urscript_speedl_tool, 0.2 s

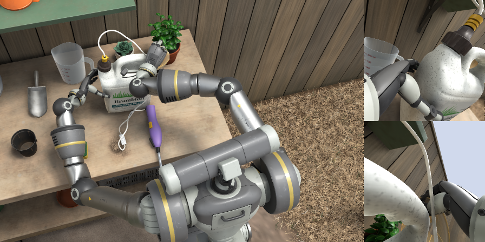R -13 1268 1035, 24 52 82, 30 -85 44, 0, tips 15 38 103, 21 47 107, 5 46 106, -9 37 47, -18 35 43. L -207 1390 943, 90 34 28, 29 2 -96, 81, tips 14 22 96, 19 -107 92, 4 -104 98, -10 -104 94, -23 -92 83. Camera 1556, 5 87 49, 100 -6 0

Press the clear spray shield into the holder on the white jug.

speedl(in_tool([0.000, 0.000, 0.000, 0.00, 0.00, 0.00]), a=5) # right
rq_move(255) # right
set_thumb([0.000, 0.000, 0.000]) # right
set_index([0.000, 0.000, 0.000]) # right
set_middle([0.000, 0.000, 0.000]) # right
set_ring([0.000, 0.000, 0.000]) # right
set_little([0.000, 0.000, 0.000]) # right
speedl(in_tool([0.000, 0.000, 0.000, 0.00, 0.00, 0.00]), a=5) # left
rq_move(0) # left
set_thumb([0.000, 0.000, 0.000]) # left
set_index([0.000, 0.000, 0.000]) # left
set_middle([0.000, 0.000, 0.000]) # left
set_ring([0.000, 0.000, 0.000]) # left
set_little([0.000, 0.000, 0.000]) # left
